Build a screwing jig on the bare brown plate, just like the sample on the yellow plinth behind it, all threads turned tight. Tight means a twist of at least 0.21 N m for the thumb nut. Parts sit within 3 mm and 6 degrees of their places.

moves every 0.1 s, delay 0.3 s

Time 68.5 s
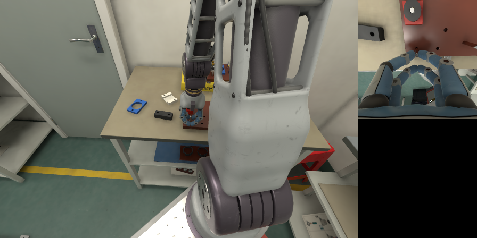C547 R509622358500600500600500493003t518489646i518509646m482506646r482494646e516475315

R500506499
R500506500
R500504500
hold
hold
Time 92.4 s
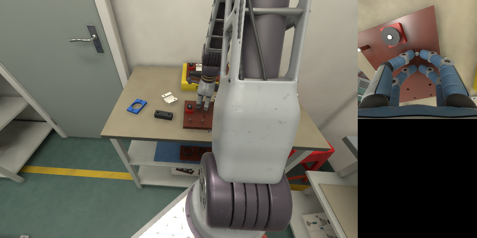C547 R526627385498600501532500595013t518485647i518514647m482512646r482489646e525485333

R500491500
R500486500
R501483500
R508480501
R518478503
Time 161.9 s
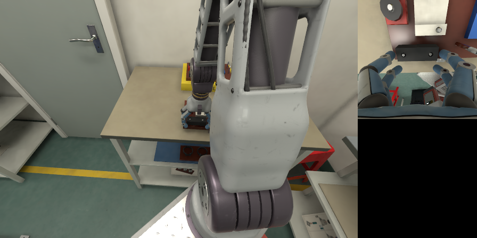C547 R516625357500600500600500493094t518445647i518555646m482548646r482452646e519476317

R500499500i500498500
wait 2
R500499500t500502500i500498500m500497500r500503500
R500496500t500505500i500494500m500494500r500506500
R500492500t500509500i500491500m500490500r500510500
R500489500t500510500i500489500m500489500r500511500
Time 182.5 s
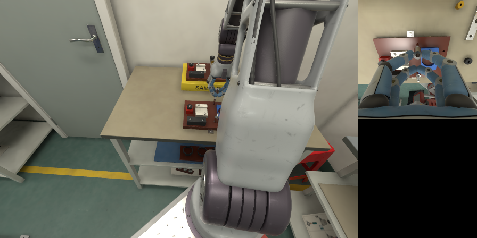C547 R540609388500600501600500493012t518487646i518515647m482505644r482492645e530479322

R500506499
R500506500
R500506500
R500506500
R500506500
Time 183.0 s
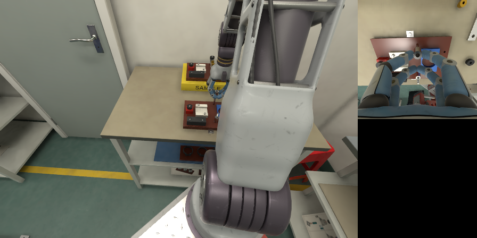C547 R540612388500600500600500493012t518487646i518515647m482505644r482492645e530480324

R500506500
R500506500
R500506500
R500506500
R500506500
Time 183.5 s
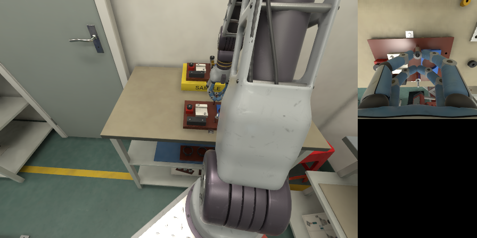C547 R540615388500600500600500493012t518487646i518515647m482505644r482492645e530481326

R500506500
R500506500
R500506500
R500507500
R500506500
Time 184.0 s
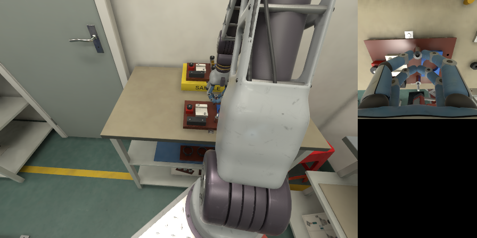C547 R540618388500600501600500493012t518487647i518515647m482505644r482492645e531482328

R500506500
R500506500
R500506500
R500506500
R500506500
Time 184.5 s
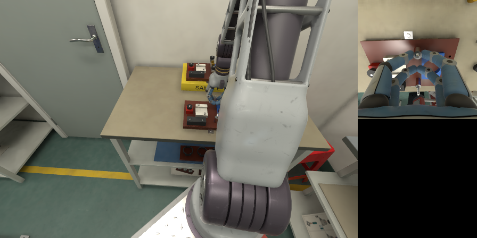C547 R540621388500600500600500493012t518487647i518515647m482505644r482492645e531483330

R500506500
R500506500
R500505500
R500503500
hold
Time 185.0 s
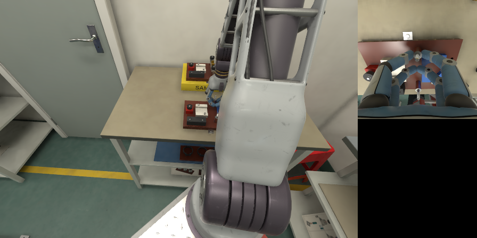C547 R540624388500600500600500493012t518487647i518515647m482505644r482492645e531485332

hold
R500501500t500504499i500493498m500498499r500502499
R500502500t500501500i500499500m500499500r500501500
Rt500499500i500501500m500501500r500499500
hold
Rt500499500i500501500m500501500r500499500
R500500500t500499500i500501500m500502500r500498500
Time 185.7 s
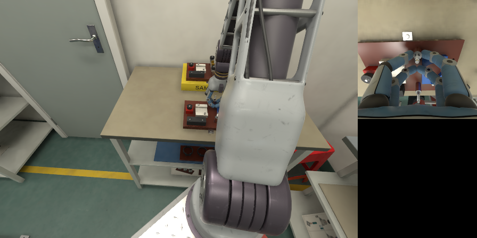C547 R540625388500600501600500493014t518486647i518516647m482506644r482492645e531485333

R500497500t500496500i500504500m500504500r500496500
R500494500t500495500i500505500m500509501r500492501
R500488500t500497500i500503500m500510502
R500483500i500501500m500508502r500494502
R500475500i500499500m500505501r500496501
R503471501
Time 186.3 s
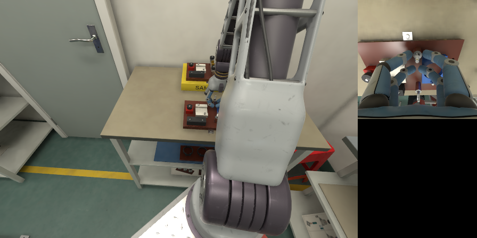C547 R540624388500600501600500493023t518481647i518520647m482512645r482486645e531484331

R518474506
R535484512
R547495516m500501500
R550502518
R551507519
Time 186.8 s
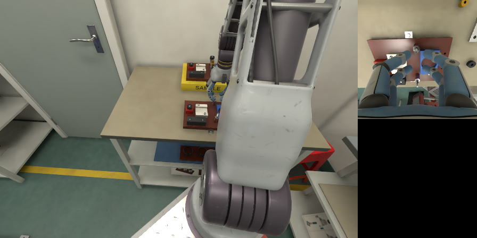C547 R545612389500600501600500493023t518481647i518520647m482519646r482481647e533481325

R551510518
R550512517
R548514517
R541515515
R532515512
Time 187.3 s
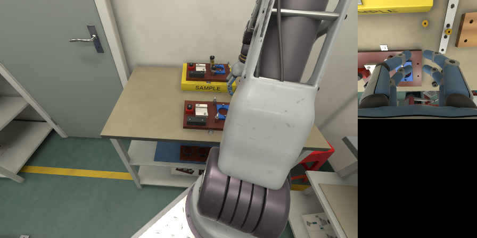C547 R569614398500600500600501493023t518481647i518520647m482519646r482481647e546488333

R521513507
R512510504
R506506502
R502504501
hold
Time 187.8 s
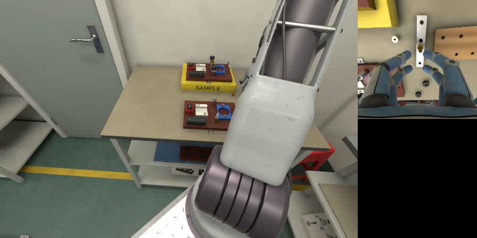C547 R586621404500600500600500493023t518481647i518520647m482519646r482481647e555497340

R500501500
hold
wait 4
R499505500
R499510499
R499514499500499500500
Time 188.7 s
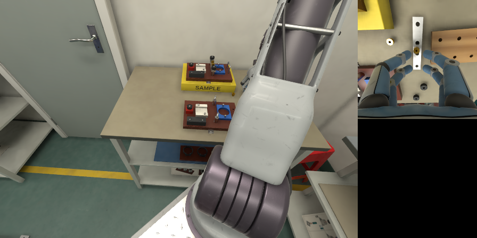C547 R587623404500600501600500493023t518481647i518520647m482519646r482481647e555497340

R500514499
R500512499
R500508500
R500503500
hold
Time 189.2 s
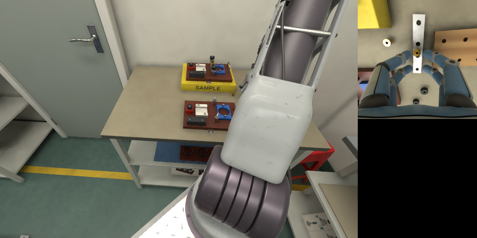C547 R587629404500600500600500494023t518481647i518520647m482519646r482481647e556500343

R500500500
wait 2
Rt500504499i500496499m500497500r500503500
Rt500506499i500494499m500496500r500505500
Ri500495500m500496500
Rt500504500i500496500m500496500r500505500
Rt500499500i500501500m500496500r500505500
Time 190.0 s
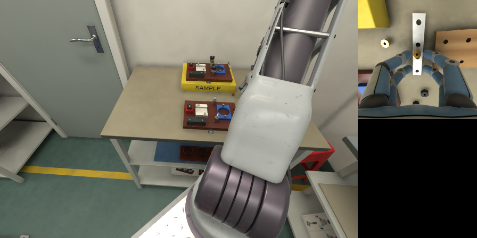C547 R587629404500600501600500494019t518483647i518518647m482518646r482482647e556500343

Rm500496500r500505500
Rt500499500m500496500
Rt500503499i500496499m500498499r500503499
Rt500507498i500490497m500494497r500506497
Rt500501500i500499500m500499500r500500501
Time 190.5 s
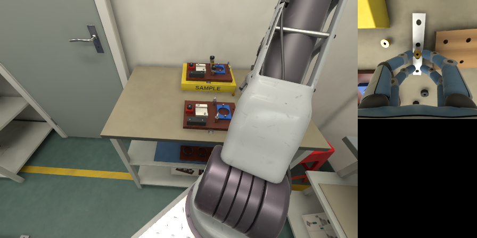C547 R587629404500600501600500494015t518485646i518516646m482512646r482489647e556500343

Rt500501500i500499500r500501500
Rt500504498i500494498m500496499r500505498
Rt500506497i500490496m500492497r500509496
Rm500493497r500507497
Rt500506498m500494497r500506497
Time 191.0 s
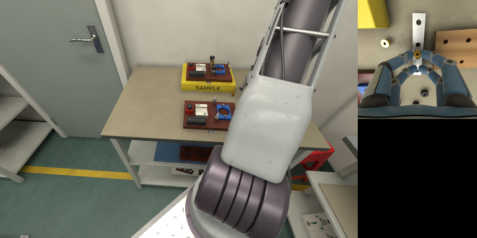C547 R587629404500600501600500494013t518486646i518515646m482510646r482492646e556500343

R500498500i500491497
R500496500
R500493500m500494498r500506498
R501492498
R504491495
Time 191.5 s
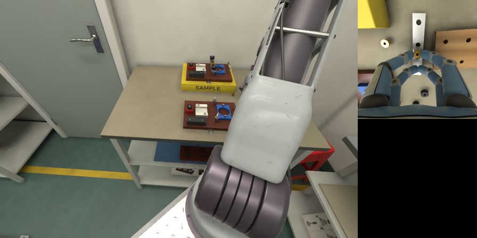C547 R587629404500600501600500494011t518487646i518514646m482507645r482495644e556500343

R508492489
R514494481
R521497471
R528501462
R528504460499501500500
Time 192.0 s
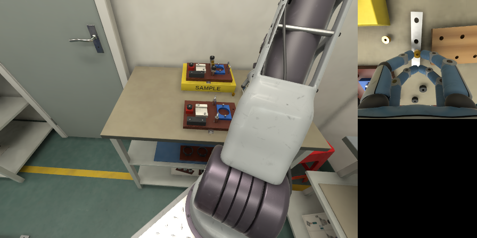C547 R589625401500600501600500494011t518487646i518514646m482507645r482495645e557497339

R525506465
R518508475
R512508483
R506507491
R503505496
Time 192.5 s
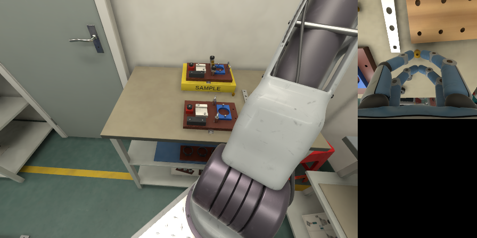C547 R601626384500600500600500493011t518487646i518514646m482507645r482495645e564494331

R501503499
hold
R500501500
hold
hold
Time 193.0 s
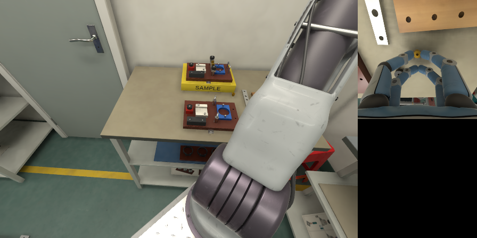C547 R603629380500600500600500493011t518487646i518514646m482507645r482495645e566495331

hold
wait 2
R500501500501500499500
R500503500
R499505500502500499500
R499506499502500499500
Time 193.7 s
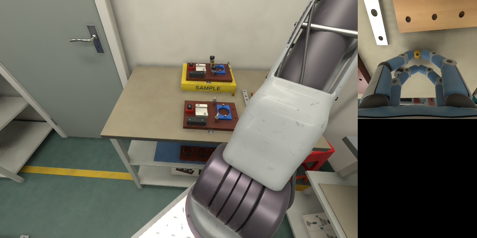C547 R604629381500600500600500493011t518487646i518514646m482507645r482495645e566495331

R500505499
R500503499501500499500
hold
hold
hold
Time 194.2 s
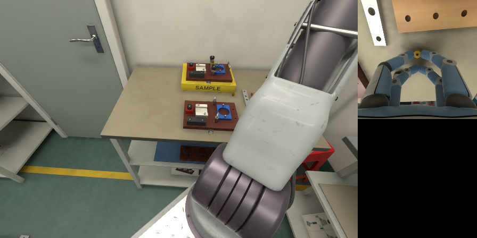C547 R603632380502600503600498493011t518487646i518514646m482507645r482495645e566495331

R500501500t500505498i500493498m500495498r500505498
Rt500502499i500497499m500498499r500502499
R500502500t500499500i500501500m500501500r500499500
hold
R500501500t500499500i500501500m500501500r500499500
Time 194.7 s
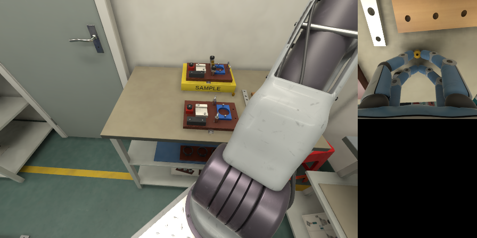C547 R603632380502600503600498493011t518486646i518514646m482508645r482495645e566495331

Rt500499500i500501500m500501500r500499500
Rt500497500i500502500m500502500r500498500
Rt500494500i500506500m500508500r500492500
R500497500t500493500i500507500m500511501r500486501
R500493500m500510501r500487501
R500487500t500498500i500502500m500507501r500491501
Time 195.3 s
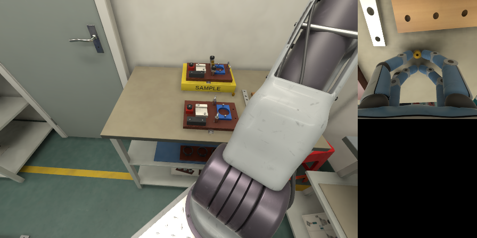C547 R603632380502600503600498493019t518482646i518518646m482511645r482491645e566495331

R500483502
R497482511
R493483523499501501500r500499500
R488487538
R486491549499501501500
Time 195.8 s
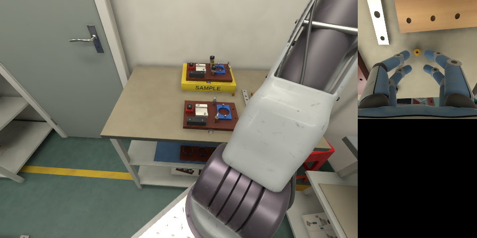C547 R603626382502600503600498493029t518477646i518522646m482522646r482479646e564492329

R484496555499501501500
R484499556499502501500
R483502556
R484505555500501500500
R486508547500501501500
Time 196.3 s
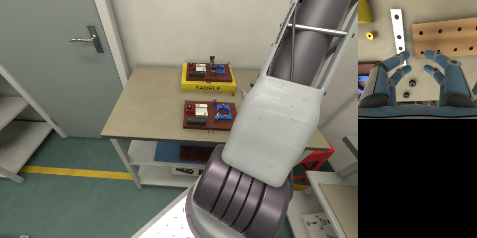C547 R596622405501600501600499490029t518477646i518522646m482522646r482478646e560499340

R489509537
R493509525500501501500
R495509516
R498507507
R500503503
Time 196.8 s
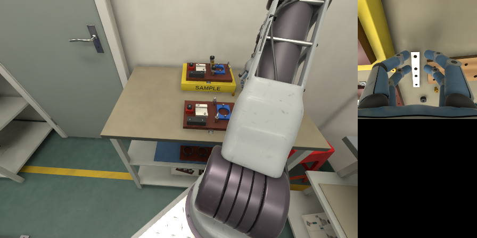C547 R590625426500600500599500489029t518477646i518522646m482522646r482478646e557512353

R500502501
R500501500
hold
hold
hold
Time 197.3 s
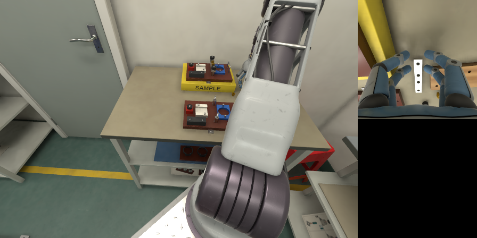C547 R589627429500600500599500488029t518477646i518522646m482522646r482478646e557514355

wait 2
R501504500
R502509500
R502513500
R501513500
R501511500
R501508500
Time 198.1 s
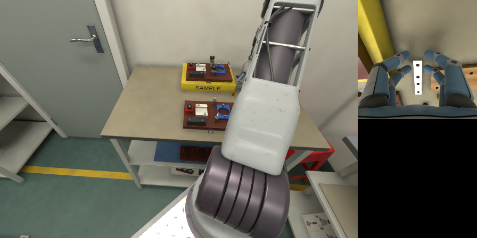C547 R590630428500600500599500488029t518477646i518522646m482522646r482478646e558516355

hold
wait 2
Rt500502500i500497500m500497500r500503500
Rt500506500i500496500m500496500r500504500
Ri500496500r500504500
Ri500496500m500495500r500504500
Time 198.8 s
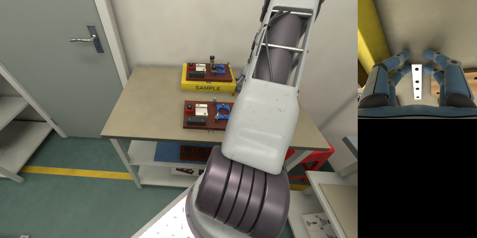C547 R590633428500600500599500488028t518478646i518522646m482522646r482478646e558518356

Rt500504500i500496500m500495500r500504500
Ri500496500r500500501
Rt500501500i500498500m500497499r500503499
Rt500502499i500495498m500492497r500508497
hold
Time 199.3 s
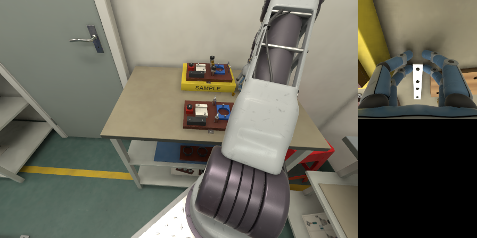C547 R590633428500600500599500489014t518485646i518516646m482520647r482482647e558518356

Rt500504499i500494498m500490497r500509497
hold
hold
Ri500499500
hold
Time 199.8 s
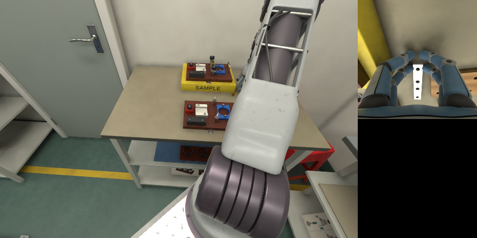C547 R590633428500600500599500489005t518489645i518510644m482519646r482483646e558518356

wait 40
R500501502
R501500506
R503500512
R506500519
R508500524
R509500526
R508500527
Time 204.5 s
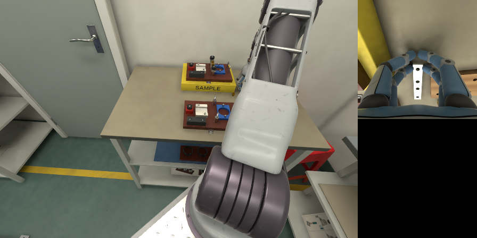C547 R591633431500600500599500489003t518489645i518509644m482518646r482483646e559521358

R508499526
R507500522
R505500515
R503500509
hold
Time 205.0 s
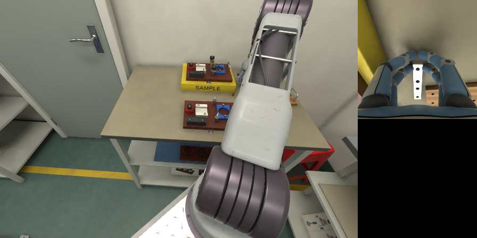C547 R595633444500600500599500488003t518489645i518509644m482518646r482483646e561535364

hold
R500500500
hold
hold
R500501500t500497500i500503500m500494498r500505498
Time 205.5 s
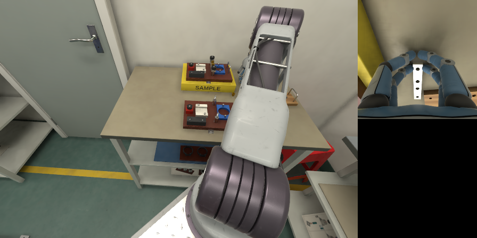C547 R596633447500600500599500488003t518489645i518509644m482518646r482483646e561538366

Rt500492501i500509502m500500499r500499500
Rt500489501i500513502m500504500r500495500
Rt500491501i500511502r500495500
Rt500495501m500504501r500495500
Rm500502500r500498500
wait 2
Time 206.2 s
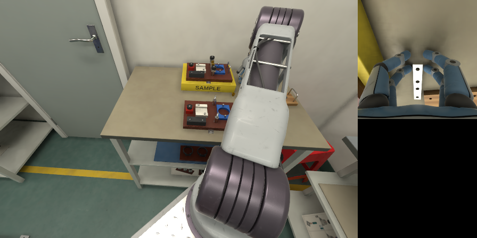C547 R596633447500600500599500488027t518478646i518521646m482522646r482478646e561538366

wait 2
R500497501
R500494500
R500487500
R500481500
R500473500
R500470500
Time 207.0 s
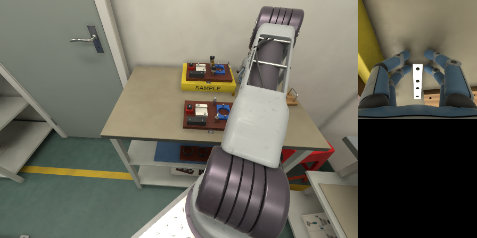C547 R596632447500600500599500488029t518477647i518522646m482523646r482477646e561537365

R500478500
R500490500
hold
hold
hold
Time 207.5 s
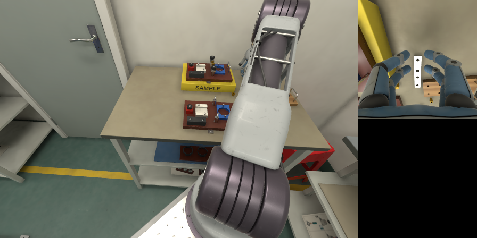C547 R597620448500600500599500488029t518477647i518522646m482523646r482477646e560532364

Rt500498501i500503501m500502501r500498501
Rt500485504i500515504m500514504r500486504
Rt500468504i500533504m500533504r500467504
Rt500459500i500542500m500544500r500458500
Rt500467496i500537496m500537496r500463496
Rt500480496
Rt500489497
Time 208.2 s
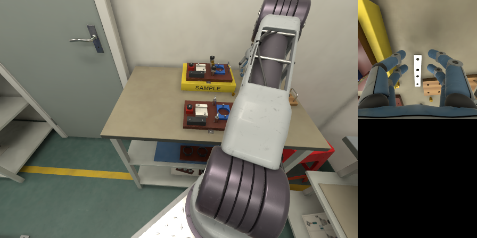C547 R596620447500600500599500488074t518454651i518544651m482544651r482456651e560532364

hold
hold
R500497500t500504500i500499500m500499500r500501500
R500494500t500511500i500496500m500495500r500504500
R499491497t500513500i500492500m500492500r500508500
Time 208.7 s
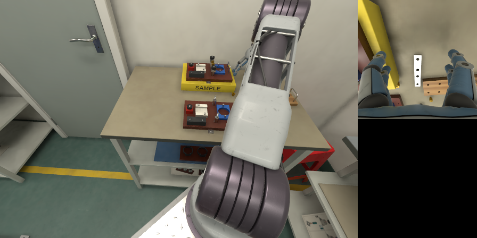C547 R596620447500600500599500488126t518425646i518573647m482573647r482427647e560532364

R499492491t500511500i500490500m500490500r500510500
R498493482t500508500i500490500m500490500r500510500
R497496473t500506500i500490500m500490500r500510500
R496502464t500504500i500490500m500489500r500510500
R496510460t500504500i500489500m500489500r500511500
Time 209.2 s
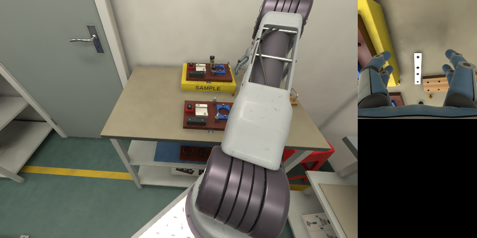C547 R596617445500600500599500488108t518440647i518563647m482563647r482437647e560526361

R497521472t500505500i500489500m500489500r500511500
R499527488t500507500i500489497m500489496r500511497
R500526499t500507500i500489492m500488491r500511492
R500517500t500508499i500489488m500489487r500511488
R500509501t500508496i500490487m500490488r500510487
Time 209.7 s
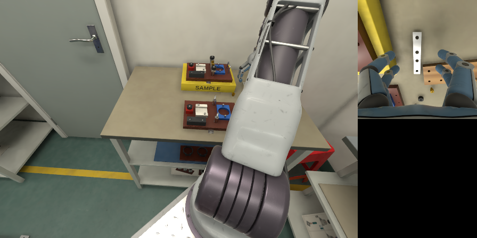C547 R594622430500600501599500488084t518448647i518548647m482547647r482452647e559515354

R500505500t500508492i500490491m500490492r500510491
R500502500t500509489i500490495m500491496r500510495
Rt500509488i500497499m500498499r500503499
Rt500510492i500497500m500497500r500503500
Rt500508496i500497500m500498500r500503500
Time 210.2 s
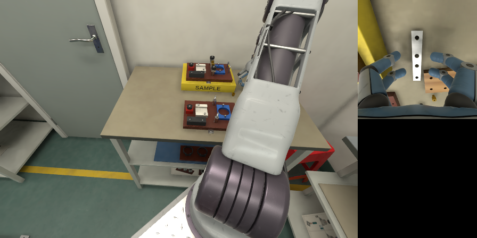C547 R594629430500600500599500488053t518461641i518530631m482529631r482470631e560518356

Rt500507499
Rt500496503i500496499m500497499r500504499
Rt500502500i500499500m500499500r500501500
hold
Ri500501500r500499500
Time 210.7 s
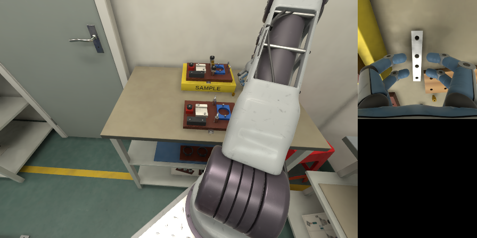C547 R594629430500600500599500488034t518474631i518524631m482525631r482476631e560518356

Rt500502499
hold
R500502500
R500507500500501500500
R500512500500502500500
R500515500500502500500
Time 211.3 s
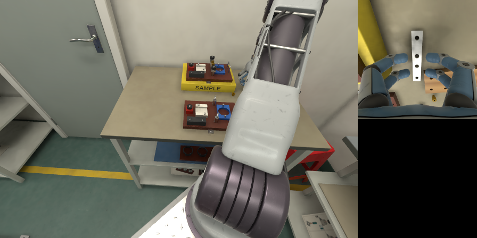C547 R594629430500600500599500488032t518476631i518524631m482524631r482476631e560518356

R500515500500502500500
R499515500
R500512500
R500507500
R500503500
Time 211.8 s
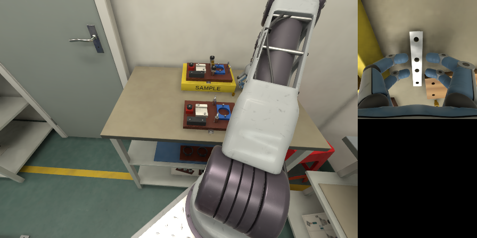C547 R594635430500600500599500486032t518476631i518524631m482524631r482476631e561521358

hold
R500501500
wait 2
Rt500503500i500497500m500497500r500503500
Rt500507500i500493500m500493500r500507500
Rt500510500i500490500m500490500r500510500
